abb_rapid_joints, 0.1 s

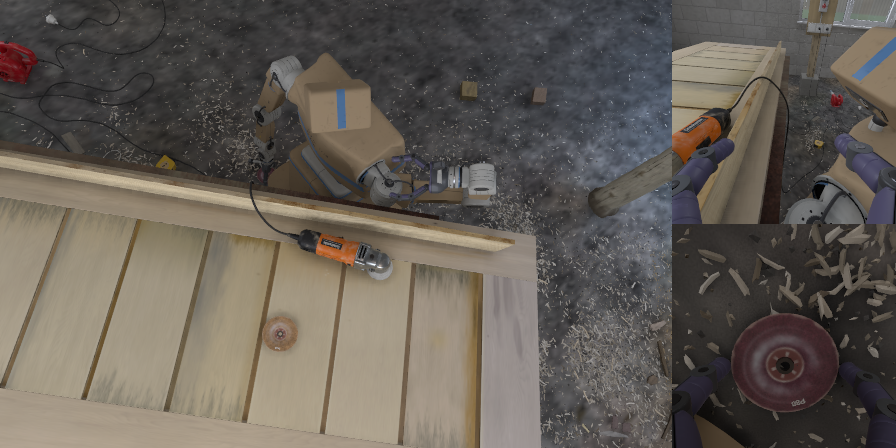R joints 29 18 -100 29 -7 -11 -127, 164 -331 16, 2 -2 -100, -67 -74 0, 99, tips 0 -57 147, 0 59 148. L joints 109 142 -17 114 2 85 -99, 131 318 999, 69 -66 -30, -66 -74 11, 92, tips 0 55 146, 0 -54 147. Torso joints 92. Camera 747 646 2216, -30 -24 -93, -79 60 10
T_ROB_R: MoveAbsJ [29.4,18.5,-100.0,29.3,-7.1,-10.5,-127.1], vmax, fine, tool0;
T_ROB_R: g_MoveTo 99.4;
T_ROB_R: Set_thumb [0.0,-57.0,146.8];
T_ROB_R: Set_index [0.0,59.0,147.7];
T_ROB_L: MoveAbsJ [109.0,142.0,-17.1,114.3,2.1,84.8,-98.9], vmax, fine, tool0;
T_ROB_L: g_MoveTo 91.7;
T_ROB_L: Set_thumb [0.0,54.7,146.2];
T_ROB_L: Set_index [0.0,-53.6,146.8];
Set_torso [91.8];

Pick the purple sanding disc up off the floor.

T_ROB_R: MoveAbsJ [29.2,17.8,-100.0,27.9,-6.9,-9.8,-127.2], vmax, fine, tool0;
T_ROB_R: g_MoveTo 82.5;
T_ROB_R: Set_thumb [0.0,-45.9,147.9];
T_ROB_R: Set_index [0.0,39.7,149.6];
T_ROB_L: MoveAbsJ [108.9,141.9,-16.9,114.3,2.1,84.8,-98.8], vmax, fine, tool0;
T_ROB_L: g_MoveTo 91.8;
T_ROB_L: Set_thumb [0.0,55.0,146.3];
T_ROB_L: Set_index [0.0,-53.9,146.7];
